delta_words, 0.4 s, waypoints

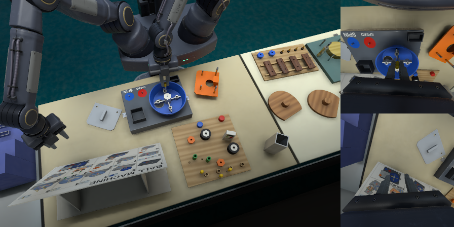R -393 730 227, 0 100 0, 71 0 71, 41. L -25 778 494, 5 97 -24, 98 0 19, 10. Base. Camera 913, 0 91 41, 100 0 0

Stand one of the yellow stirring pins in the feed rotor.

R away 1 tipaway 0 L left 4 down 12 ccw 1 close 10 B500501500
